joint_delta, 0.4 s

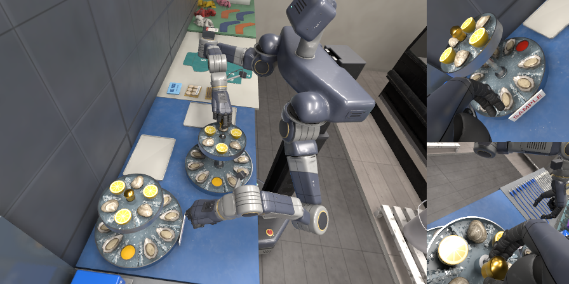R joints 32 87 -75 120 101 -69 -10, 286 15 272, -1 -1 -100, -13 99 -1, 23, tips 15 26 124, 23 64 125, 6 65 125, -10 42 56, -22 42 51. L joints 94 47 -62 110 67 -90 -23, 394 389 186, 0 0 -100, -94 34 0, 43, tips 14 -18 124, 24 -76 125, 6 -76 126, -10 -40 66, -21 -39 59. Torso joints 607. Base. Camera 442 713 910, -12 -67 -73, -99 10 6

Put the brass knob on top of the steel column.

R454501471493433534575485t501513496i499495499m500493498r500500500l500500500 L504492493499493505493501t500499500i500500500m500500500r500500500l500500500 T506 B500500500
